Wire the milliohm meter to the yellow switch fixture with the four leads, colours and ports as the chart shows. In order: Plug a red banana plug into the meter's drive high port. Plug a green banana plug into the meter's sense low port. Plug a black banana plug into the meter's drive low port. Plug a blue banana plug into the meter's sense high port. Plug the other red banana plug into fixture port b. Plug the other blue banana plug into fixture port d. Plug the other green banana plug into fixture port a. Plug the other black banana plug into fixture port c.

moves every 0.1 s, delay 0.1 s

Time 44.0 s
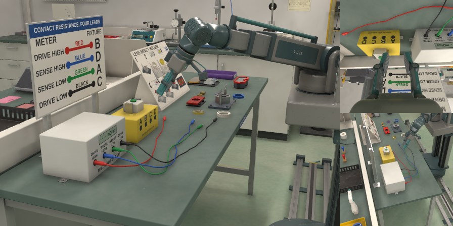C517 R493580576452586518466500406036e541536578

B500508489
B500513483
B500518477
B500523472
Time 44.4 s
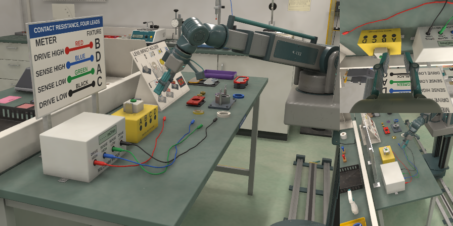C517 R490580578452586519463500407036e539536578

B499528466
B498533461
B497537456
B495542452
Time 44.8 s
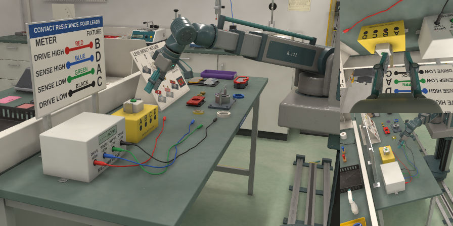C517 R481580584454586524454500411036e530536579

B493546447
B490550443
B487554440
B484558437
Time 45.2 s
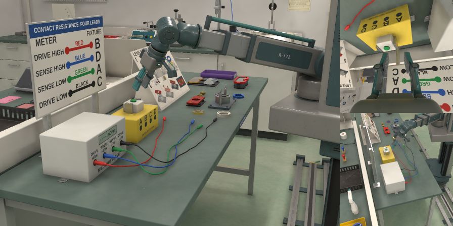C517 R471580592459586530441500420036e518536581

B480561434
B476562431
B472563429
B467564427
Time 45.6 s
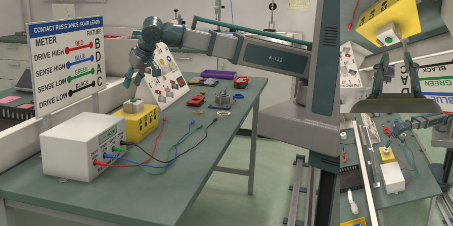C517 R463580601466586538426500433036e507536581

B463564427
B459562426
B455560426
B453557426
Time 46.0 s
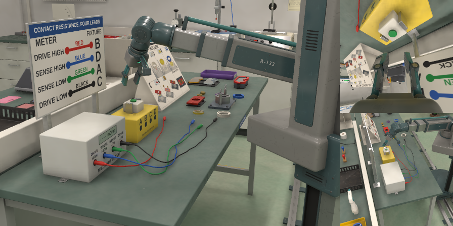C517 R462580609475586544413500451036e500536579

B451553427
B449549428
B448545430
B448540433
